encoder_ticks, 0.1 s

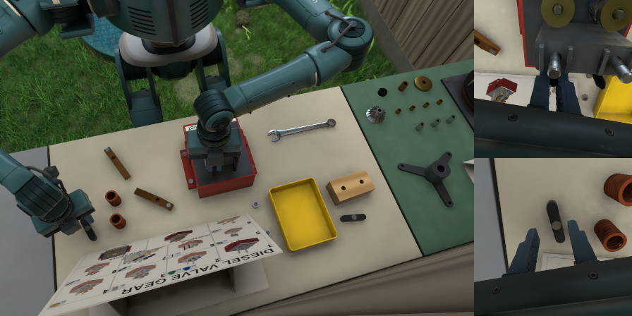R joints 80 60 -94 97 -96 79 -160, 460 -322 53, -1 -1 -100, -31 95 0, 38. L joints 95 20 -97 101 -91 82 -109, 432 21 141, 8 -2 -100, 18 98 -1, 10. Torso joints 397. Base. Camera 754 -57 881, -40 17 -90, 28 96 5
2961,2728,982,3154,953,2952,229,38,3130,2275,948,3197,1016,2985,808,10,397,0,0,2048

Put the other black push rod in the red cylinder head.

2961,2728,982,3153,953,2952,229,38,3130,2271,945,3195,1014,2987,810,25,397,0,0,2048
